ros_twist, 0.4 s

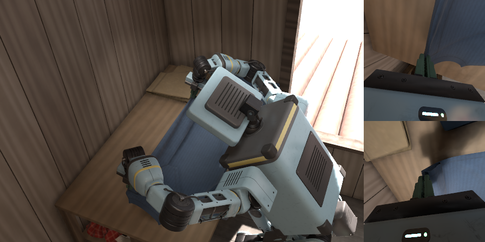R 568 -292 132, 29 0 -96, -96 0 -29, 3. L 560 342 133, 28 0 -96, -96 -1 -28, 3. Base. Camera -174 1122 1402, 37 -64 -67, -89 -44 -8

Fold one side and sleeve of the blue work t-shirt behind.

right_twist: {linear: {x: 0.091, y: -0.002, z: -0.079}, angular: {x: -0.01, y: 0.26, z: -0.01}}
right_gripper: {position: 0.002}
left_twist: {linear: {x: 0.091, y: 0.000, z: -0.079}, angular: {x: 0.01, y: 0.25, z: 0.00}}
left_gripper: {position: 0.001}
cmd_vel: {linear: {x: 0.000, y: 0.000}, angular: {z: 0.000}}
